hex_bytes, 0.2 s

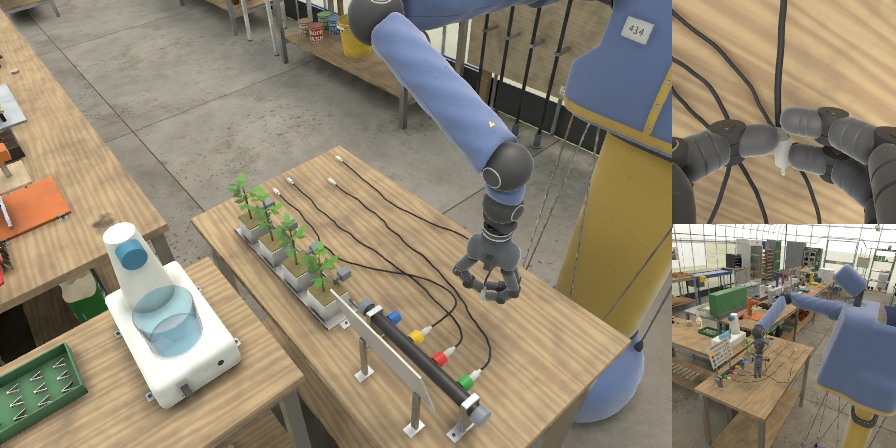R 273 901 725, -1 100 0, 88 0 -47, 3, tips 0 -15 158, 15 6 161, -15 14 161. Base. Camera 1849, -5 67 74, 100 8 0

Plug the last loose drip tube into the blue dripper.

77E6BD7F98037EC9D1FFF800800800800800800800800800800800800
